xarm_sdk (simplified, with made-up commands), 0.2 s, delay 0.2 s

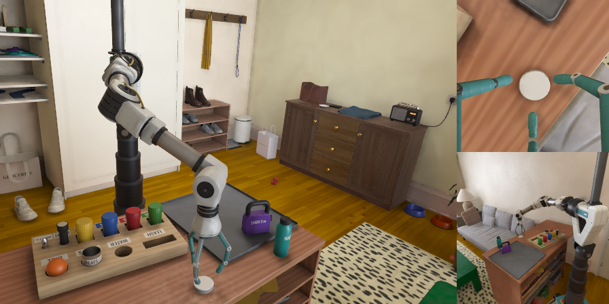R 348 -788 54, 0 1 -100, 59 -81 0, 74, tips 0 -43 199, 38 22 200, -37 21 199. Base. Camera 278 -1588 738, 13 93 -35, 99 -11 8
arm.set_servo_cartesian([347.6, -788.4, 54.3, -179.7, -0.2, 36.3])
arm.set_gripper_position(359)
arm.move_thumb(0.0, -43.5, 199.0)
arm.move_index(37.5, 21.8, 199.6)
arm.move_middle(-37.4, 21.3, 199.4)
base.move(0.0, 0.0, 0.0)

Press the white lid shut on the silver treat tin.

arm.set_servo_cartesian([348.4, -793.8, 37.4, -180.0, 0.1, 36.3])
arm.set_gripper_position(363)
arm.move_thumb(0.0, -43.7, 199.0)
arm.move_index(38.2, 22.0, 199.6)
arm.move_middle(-38.1, 21.3, 199.4)
